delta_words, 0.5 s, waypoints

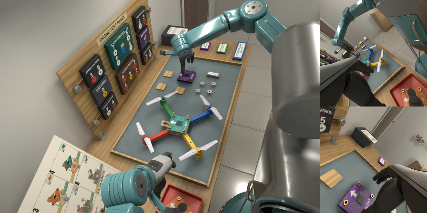R 54 693 853, 0 100 0, 39 0 92, 91, tips 15 -6 124, 21 100 125, 4 100 126. L -56 595 239, 0 100 0, -40 0 -92, 96, tips 15 12 123, 21 -104 125, 4 -106 125. Base. Camera 778, -8 75 66, 99 11 0

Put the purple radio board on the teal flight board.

R down 51 near 2 tipaway 1t500500500i500500500m500500500 L near 1t500500500i500499500m500501500 B500500500
